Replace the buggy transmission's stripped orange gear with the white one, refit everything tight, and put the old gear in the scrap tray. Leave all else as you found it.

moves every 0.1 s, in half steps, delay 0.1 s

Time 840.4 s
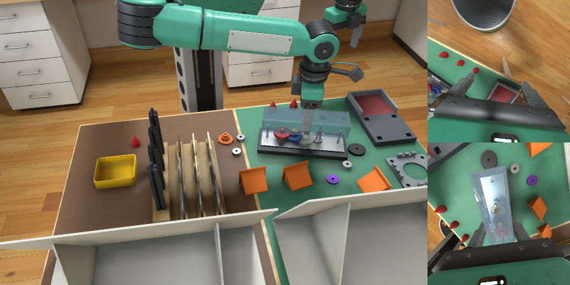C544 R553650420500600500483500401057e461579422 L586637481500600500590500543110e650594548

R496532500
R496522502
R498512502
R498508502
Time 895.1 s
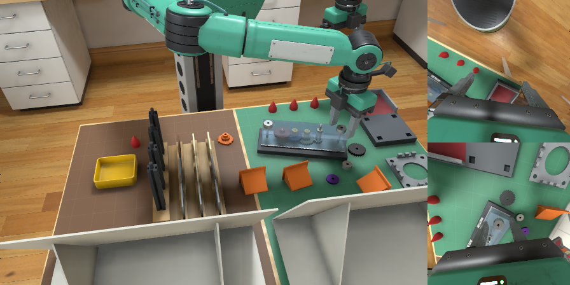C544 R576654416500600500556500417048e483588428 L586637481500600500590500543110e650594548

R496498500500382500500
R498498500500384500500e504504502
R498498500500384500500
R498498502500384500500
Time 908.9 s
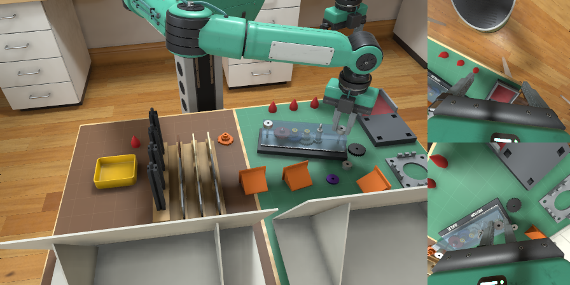C544 R576655416500600500581500442021e483589428 L586637481500600500590500543110e650594548

R496498500500614500500
R494498502498614500500
R494498502498614500500
R494498502500614500500
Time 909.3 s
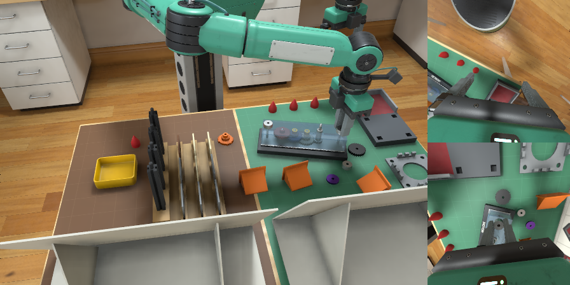C544 R576655416500600500513500401021e484588428 L586637481500600500590500543110e650594548

R494498502500614500500
R494498502500612500500e510490504
R494498502500612500500
R496498502500614500500
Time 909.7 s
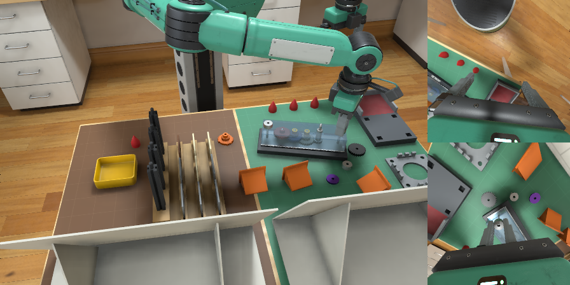C544 R576655416500600500438500422021e484586429 L586637481500600500590500543110e650594548

R496498502500614500500
R496498502500614500500
R496498502500614500500
R496498502500612500500
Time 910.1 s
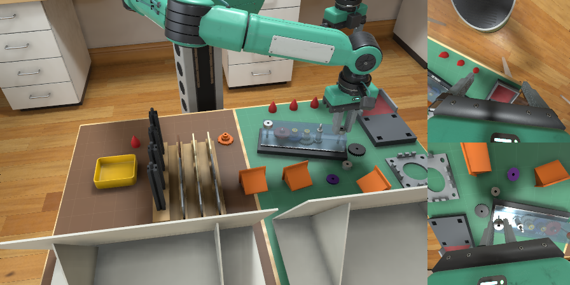C544 R576655416501600500400501492021e484583429 L586637481500600500590500543110e650594548

R496498502500606500500
R496498502500570500500
R496498502500530500500
hold
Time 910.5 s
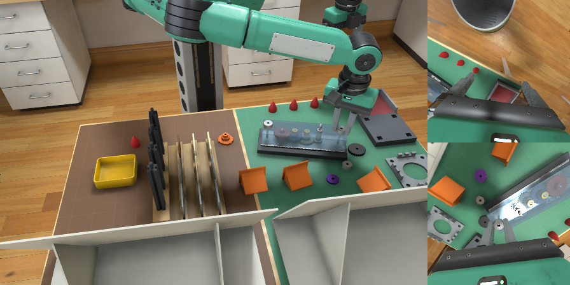C544 R576655416500600500417501556021e485581430 L586637481500600500590500543110e650594548

hold
R496498502500538500500e506490506
R496498502500570500500
R496498502500556500500
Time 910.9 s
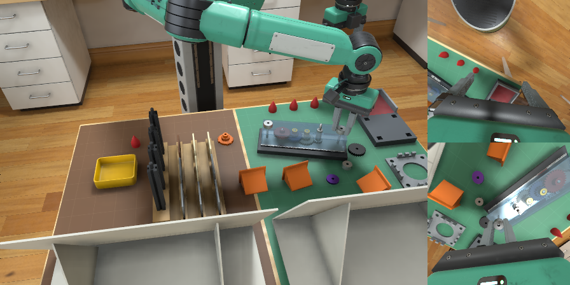C544 R576655416501600500424501565021e485580430 L586637481500600500590500543110e650594548

R496498500500526500500
hold
hold
R496498502500502500515
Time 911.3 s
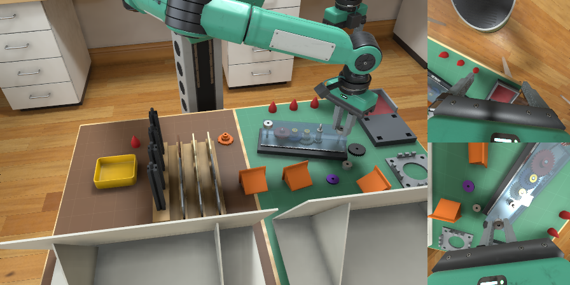C544 R576655416501600499442501581022e485579430 L586637481500600500590500543110e650594548

hold
hold
hold
R498496500
R498488500
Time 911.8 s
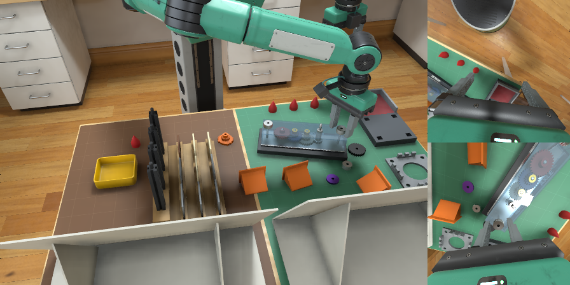C544 R576655416500600500442501582037e485579430 L586637481500600500590500543110e650594548

R498478502500494500517
R498476502500470500500
R502478500500444500500
R508482498500420500500
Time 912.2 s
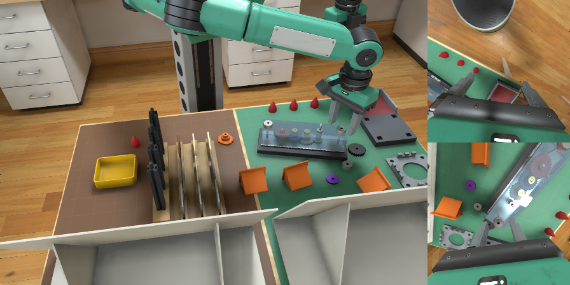C544 R576652416500600500436500577055e485577431 L586637481500600500590500543110e650594548

R514482498500404500500
R520484498500398500500
R522486498500398500500
R522490498500398500500
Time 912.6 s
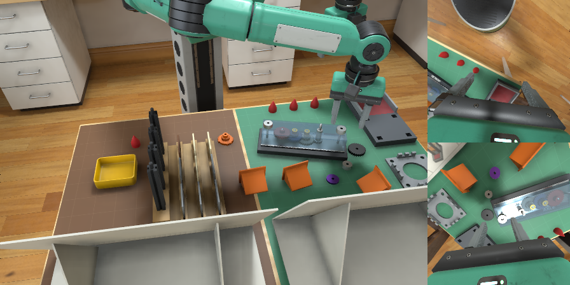C544 R579648415500600500403500523054e487580431 L586637481500600500590500543110e650594548

R522494496500398500500
R524500496500398500500
R524506496500398500500
R522508498498396498500
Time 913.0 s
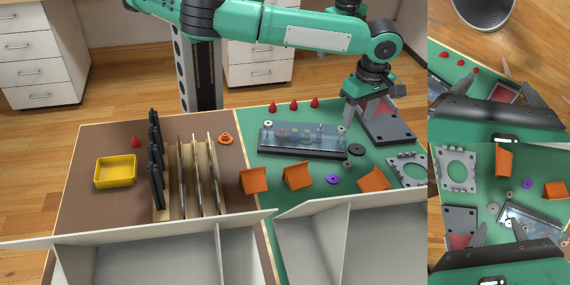C544 R584648414500600500412500452054e493583434 L586637481500600500590500543110e650594548

R518512498498400498500
R510514498500410500500
R504516500500426500500
R500528502500454500500
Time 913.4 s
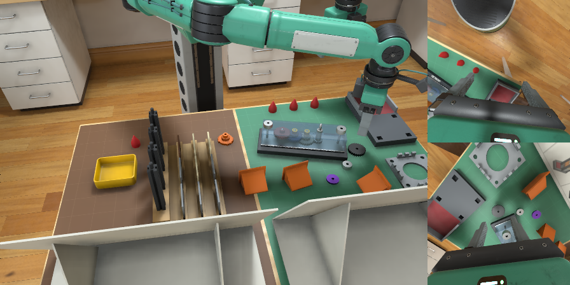C544 R588650413500600500464500407054e498587437 L586637481500600500590500543110e650594548

R498540502
R496546502
R496548500
R496544500
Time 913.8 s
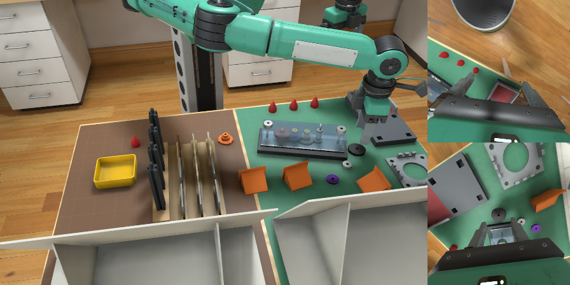C544 R589658414500600500484500401054e499592437 L586637481500600500590500543110e650594548

R498538502
R498526502
R498516500
R496508500
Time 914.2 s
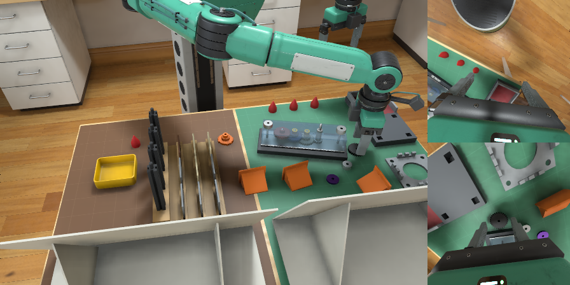C544 R589666414500600500484500401054e499597437 L586637481500600500590500543110e650594548

hold
hold
hold
R498504502
R498510502
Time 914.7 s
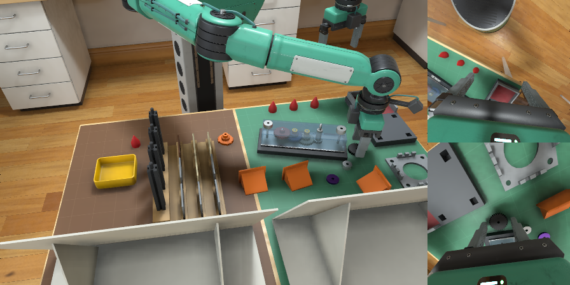C544 R589668413500600500484500401054e499598437 L586637481500600500590500543110e650594548

R498512502
R498508502
R496504502
hold
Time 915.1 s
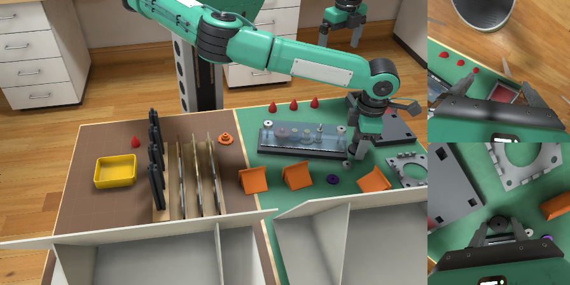C544 R589670414500600500484500401054e500599438 L586637481500600500590500543110e650594548

hold
R498498502
R498498502500500500460
R498498502500500500460
R496498502500500500460
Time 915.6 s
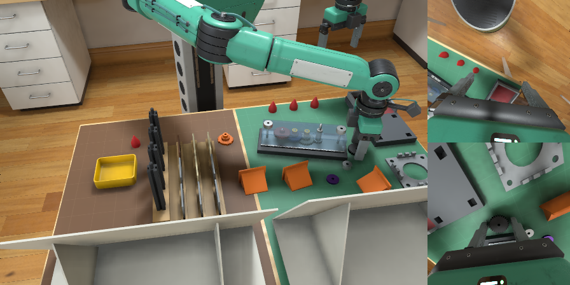C544 R589671414500600500484500401051e499599438 L586637481500600500590500543110e650594548

R496498502500500498490
R498490500500500498490
R498480500500500500490
R498462500
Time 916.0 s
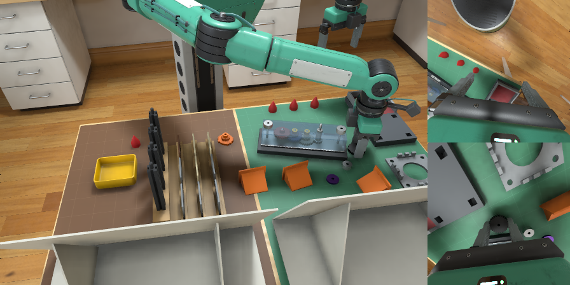C544 R589670414501600500484500401039e499599437 L586637481500600500590500543110e650594548

R496448502
R496438502
R496436500
R490442502
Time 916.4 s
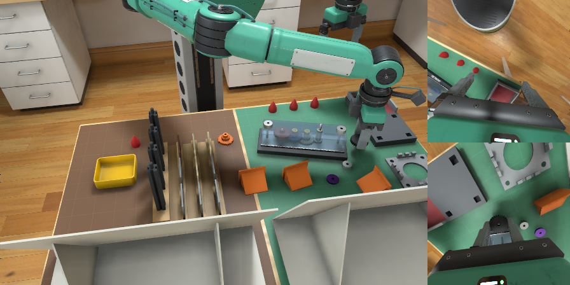C544 R589661414500600500483500401039e498594437 L586637481500600500590500543110e650594548

R478452506
R458460510
R434464510e434464464
R420468512
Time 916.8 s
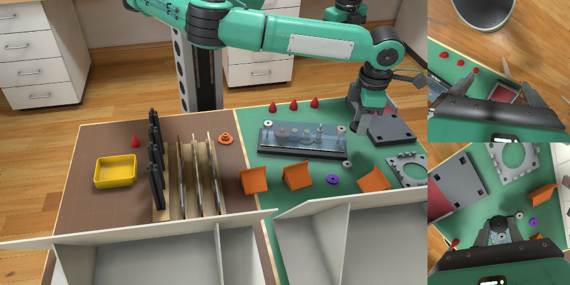C544 R585651414500600499484499401039e493587433 L586637481500600500590500543110e650594548

R416470514
R422482516
R438502514
R456516510
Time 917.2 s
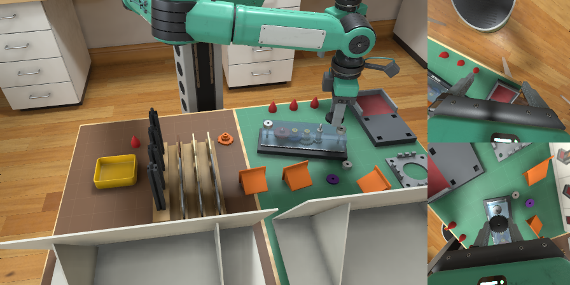C544 R569645417501600499484499401039e476580426 L586636481500600500590500543110e650594548

R476520504
R490514502
hold
hold
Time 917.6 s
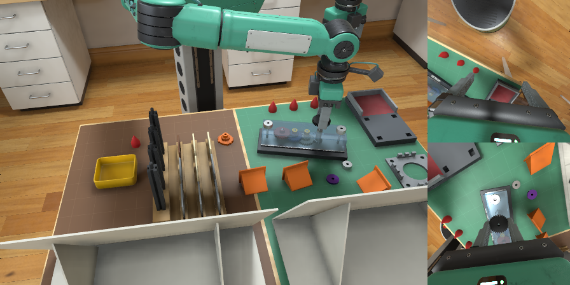C544 R563649418500600500484500401039e470581424 L586637481500600500590500543110e650594548

R496498500
hold
hold
R500500500
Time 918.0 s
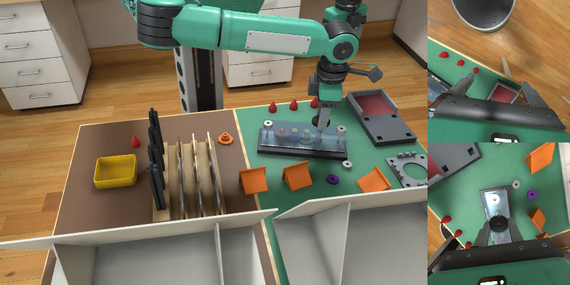C544 R563649418500600500484500401039e470581424 L586637481500600500590500543110e650594548

R500504500
R500506500
R498506502
R496506502
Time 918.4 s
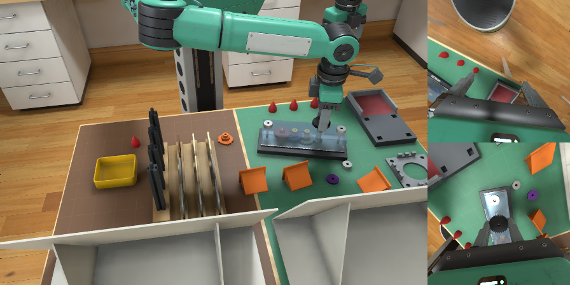C544 R563650418500600500484500401039e471582424 L586637481500600500590500543110e650594548

R496504502
hold
hold
R498504500
R498510500
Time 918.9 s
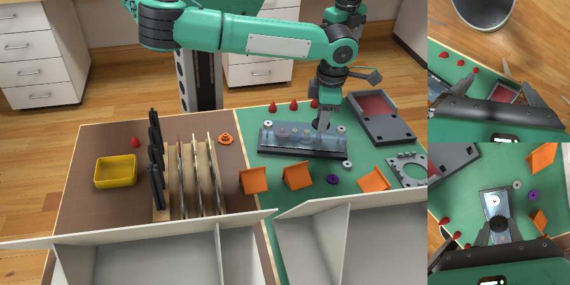C544 R563651418500600500484500401039e471582424 L586637481500600500590500543110e650594548

R498514502
R498514502
R498510502
R498506500
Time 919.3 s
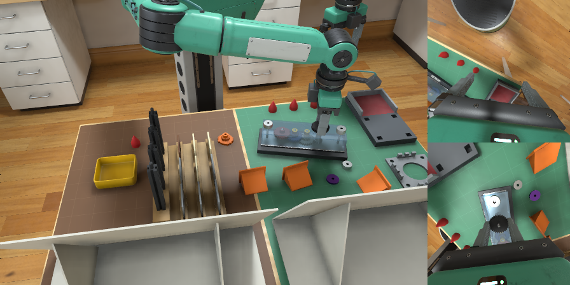C544 R563654418500600500484500401039e471584424 L586637481500600500590500543110e650594548

hold
hold
R498500500500500500515
hold
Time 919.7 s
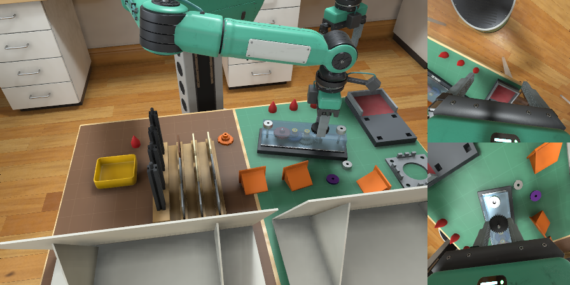C544 R563655418500600500484500401040e471584424 L586637481500600500590500543110e650594548

hold
R496498502
R496492502
R498480502
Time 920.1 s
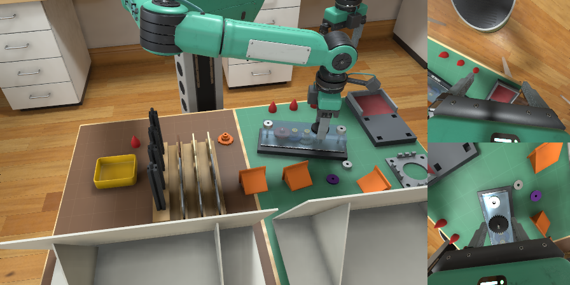C544 R563655418500600500484500401054e471584423 L586637481500600500590500543110e650594548

R500470494500500500490
R500464480
R502468456
R506480430
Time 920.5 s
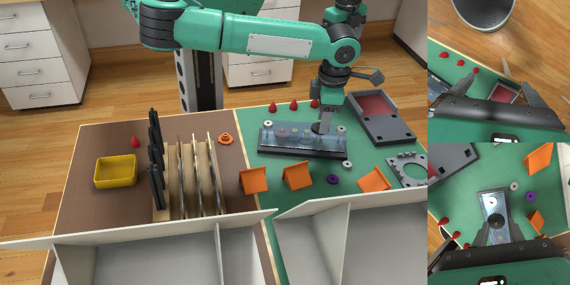C544 R564649415500600500484500401044e471582424 L586637481500600500590500543110e650594548

R508504418
R510528418
R508546428
R506562440498502498500
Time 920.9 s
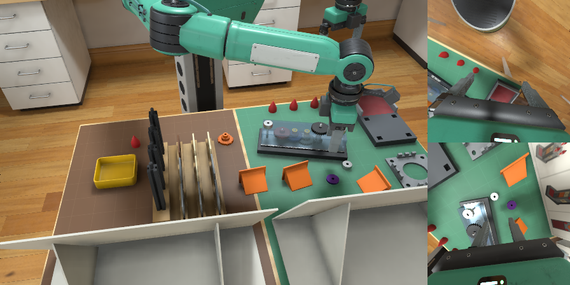C544 R566652398500600500484500401044e476585425 L586637481500600500590500543110e650594548

R504566454
R502562470
R500548484
R498534494
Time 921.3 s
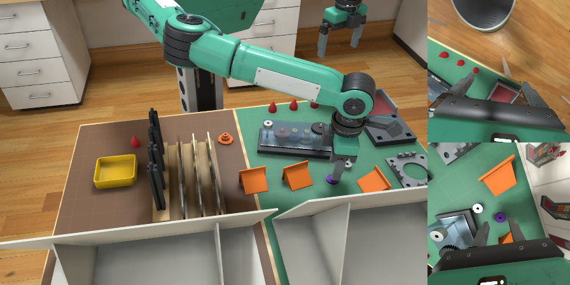C544 R567665390500600500483500402044e482595427 L586637481500600500590500543110e650594548

R498518496
hold
hold
hold
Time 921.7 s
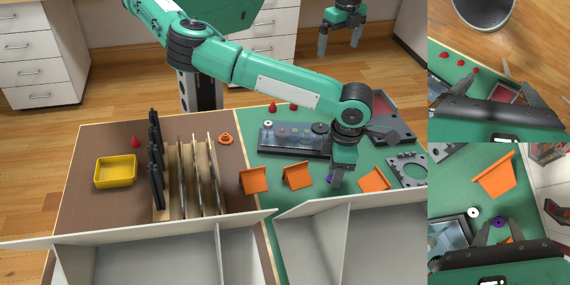C544 R567668389500600500483500402044e483598428 L586637481500600500590500543110e650594548

R496498502
hold
R496502502
R498506502
R498508502
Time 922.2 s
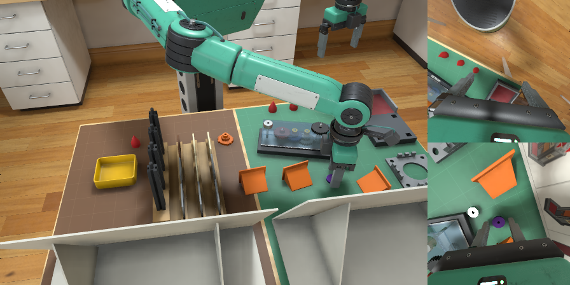C544 R567669389500600500483500402044e483598427 L586637481500600500590500543110e650594548

R498506502
R496504500
hold
R496500502
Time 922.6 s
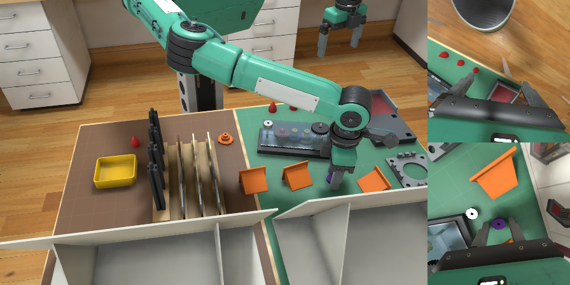C544 R567671389500600500483500402044e483599428 L586637481500600500590500543110e650594548

R498498502500500500460
R498498502500500500460
R498498502500500500466
hold
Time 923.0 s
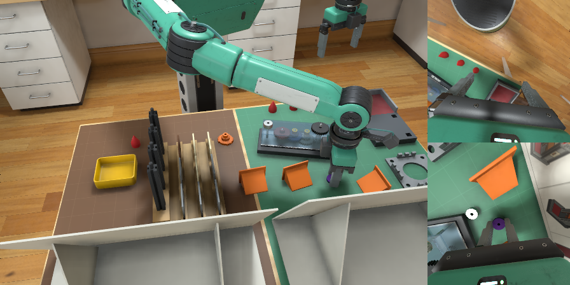C544 R567671389500600500483500402027e483599428 L586637481500600500590500543110e650594548

hold
R496494502
R496486502
R496470510
R496452522
R494436536
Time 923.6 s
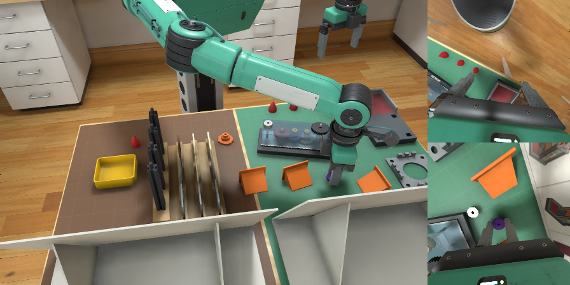C544 R567668389500600500483500402027e482597427 L586637481500600500590500543110e650594548

R492426548
R488426558e474446494
R488432566e474448496
R488442572e480462496
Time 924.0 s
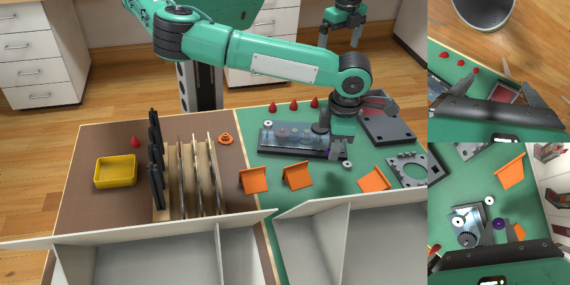C544 R566654399500600499483499402027e476587425 L586637481500600500590500543110e650594548

R490454576e482470498
R488482568
R490506556
R492518534
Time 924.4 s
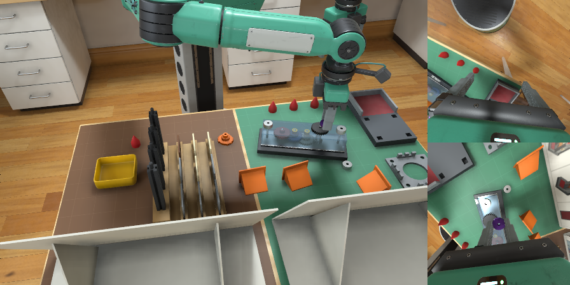C544 R564646413500600499483499402027e471580424 L586637481500600500590500543110e650594548

R496518516
R498510506
hold
hold
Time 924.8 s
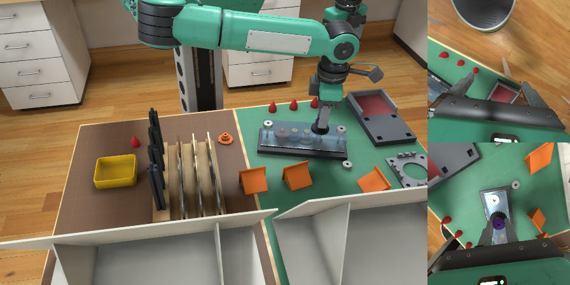C544 R563649418500600500483500402027e471581424 L586637481500600500590500543110e650594548

R496498500
hold
R498500500
R498502502
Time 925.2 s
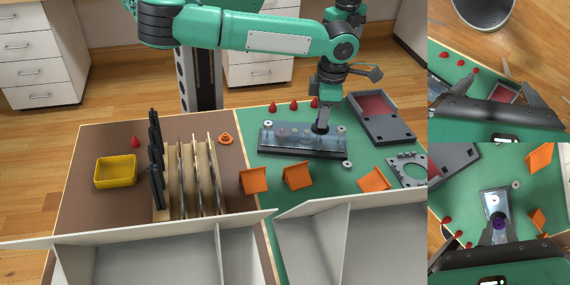C544 R563649418500600500483500402027e470581424 L586637481500600500590500543110e650594548

R498506502
R496506502
R498506500
R498504500
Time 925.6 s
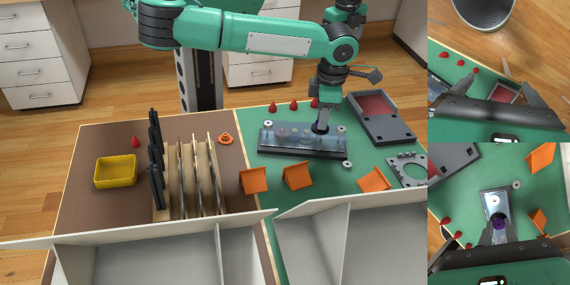C544 R563650418500600500483500402027e471582424 L586637481500600500590500543110e650594548

R498502502
hold
hold
hold
R498504500
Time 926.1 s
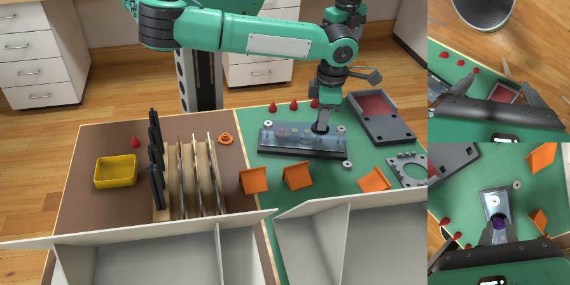C544 R563651418500600500483500402027e471582424 L586637481500600500590500543110e650594548

R498508500
R496510502
hold
R498500502
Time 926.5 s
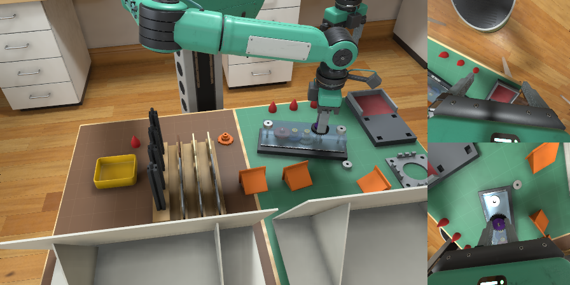C544 R563653418500600500483500402027e471583424 L586637481500600500590500543110e650594548

hold
hold
R498500500500500500517
hold
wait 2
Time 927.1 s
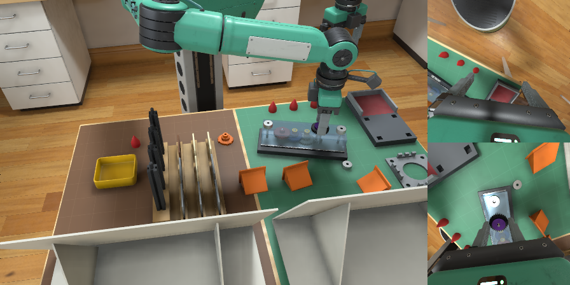C544 R563653418500600500483500402044e471583424 L586637481500600500590500543110e650594548

R496492502
R496484502
R502474496500514500494
R510468484500536500500
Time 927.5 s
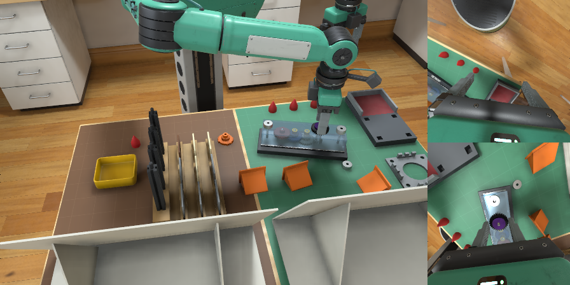C544 R563652418500600500483500402044e471582424 L586637481500600500590500543110e650594548

R524474468500560500500
R538492452500574498500
R546510442500582498500
R548520436498584500500
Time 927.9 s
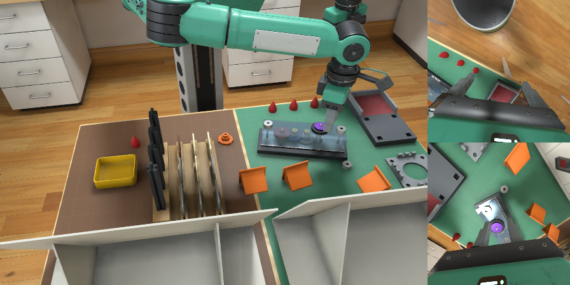C544 R568648412500600500447500415038e476581426 L586636481500600500590500543110e650594548

R542526446498578500500
R530530462498570500500
R516538476498552500500
R504544490
